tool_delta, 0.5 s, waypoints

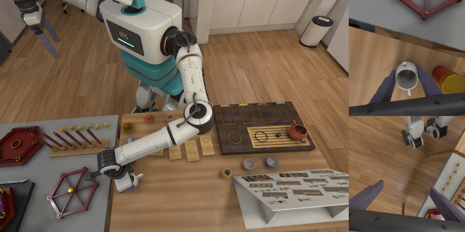R -586 483 733, 0 100 0, 35 0 -94, 128. L -212 752 168, 0 100 0, -47 0 88, 57. Base. Camera 783, -3 83 55, 100 3 0

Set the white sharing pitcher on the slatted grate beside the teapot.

R500500500 L430487462500500486490
